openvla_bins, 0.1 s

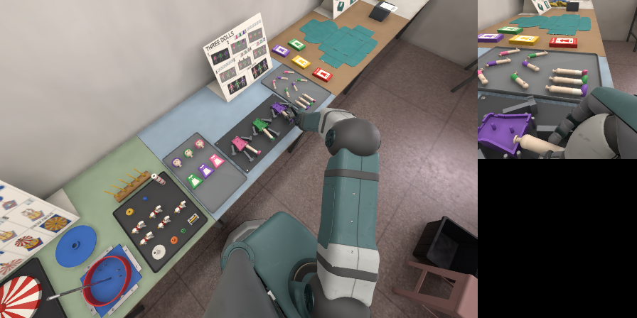R 269 -234 934, -46 -6 88, 79 -49 38, 3, tips 16 34 125, 16 61 125, 6 44 65. Base. Head 53 66. Camera 1601, 0 -41 -91

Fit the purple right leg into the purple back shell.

128 128 128 128 128 128 2 128 125 128 128 130 128 128 128 128 128 128 128 128 128
